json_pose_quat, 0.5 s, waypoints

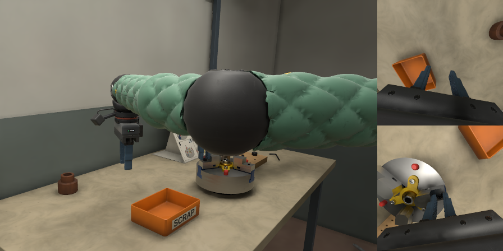R 763 167 126, 0 0 -100, 50 87 0, 16. L 850 451 151, 1 0 -100, 87 -50 0, 46. Base. Camera 208 1048 451, 57 -80 -21, -81 -59 5
{"right": {"position": [0.763, 0.167, 0.126], "rotation": [0.000, -0.257, -0.966, 0.000], "gripper": 0.016}, "left": {"position": [0.850, 0.451, 0.151], "rotation": [0.000, -0.866, -0.501, -0.003], "gripper": 0.046}, "base": [0.000, 0.000, 0.000]}

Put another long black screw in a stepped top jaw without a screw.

{"right": {"position": [0.765, 0.171, 0.126], "rotation": [0.002, 0.171, -0.985, 0.002]}, "left": {"rotation": [0.001, -0.866, -0.501, -0.002]}}
